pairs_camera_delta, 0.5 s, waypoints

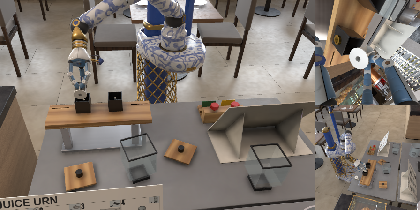R -304 -77 1090, 7 97 -22, 10 -22 -97, 67, tips 0 -110 130, 6 4 146, -7 4 146. Base. Camera 891, 3 -79 -62

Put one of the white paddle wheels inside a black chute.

position x=-1 y=+11 z=+8 rotation rx=+0.3 ry=-0.2 rz=+0.2 grip=-1 thumb thumb_x=+0 thumb_y=-1 thumb_z=+0 index index_x=-12 index_y=-1 index_z=-6 middle middle_x=+12 middle_y=-1 middle_z=-6
